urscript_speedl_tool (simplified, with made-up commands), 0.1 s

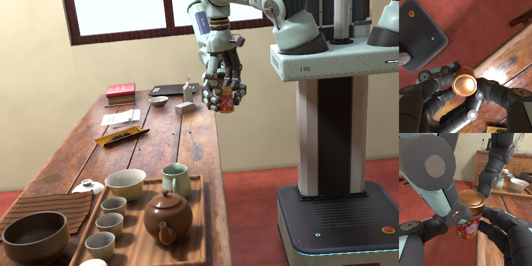R 50 388 1357, 12 38 -92, -99 0 -13, 38, tips 0 -28 175, 15 31 178, -15 32 178. L 46 337 1351, 0 100 0, -60 0 -80, 38, tips 0 31 177, 15 -29 178, -15 -29 178. Camera 507, -3 34 94, 100 9 0

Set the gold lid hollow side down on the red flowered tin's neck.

right: speedl(in_tool([0.000, 0.000, 0.000, 0.00, 0.00, 0.00]), a=5)
right: rq_move(216)
right: set_thumb([0.000, 0.000, 0.000])
right: set_index([0.000, 0.000, 0.000])
right: set_middle([0.000, 0.000, 0.000])
left: speedl(in_tool([0.010, 0.003, -0.001, 0.00, 0.00, -0.06]), a=5)
left: rq_move(192)
left: set_thumb([0.000, 0.000, 0.000])
left: set_index([0.000, 0.000, 0.000])
left: set_middle([0.000, 0.000, 0.000])
